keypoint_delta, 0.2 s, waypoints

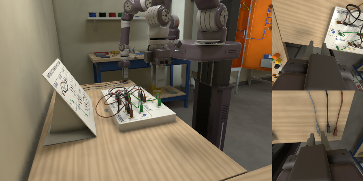R -92 325 1369, 0 100 0, -44 0 90, 24. L 74 178 632, 1 100 0, -33 0 94, 30. Base. Camera 1210, -1 31 95, 100 3 0

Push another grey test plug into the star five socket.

R500503501499500500499500500 L500500500501500500501500500 B500500500
